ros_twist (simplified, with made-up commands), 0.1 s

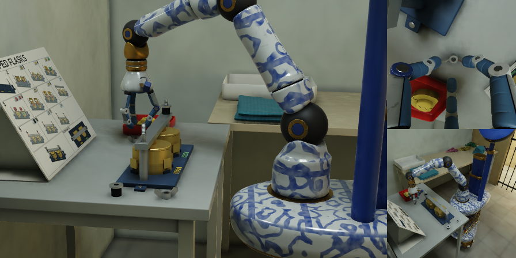R 504 -220 62, -1 0 -100, 100 -3 -1, 39, tips 0 -27 146, 24 14 147, -24 14 146. Base. Camera 222 1305 420, 8 -97 -24, -100 -8 2

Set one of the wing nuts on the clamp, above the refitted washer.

twist: {linear: {x: 0.009, y: -0.003, z: -0.010}, angular: {x: 0.00, y: 0.00, z: 0.00}}
gripper: {position: 0.039}
thumb: {thumb_x: 0.000, thumb_y: 0.000, thumb_z: 0.000}
index: {index_x: 0.000, index_y: 0.000, index_z: 0.000}
middle: {middle_x: 0.000, middle_y: 0.000, middle_z: 0.000}
cmd_vel: {linear: {x: 0.000, y: 0.000}, angular: {z: 0.00}}
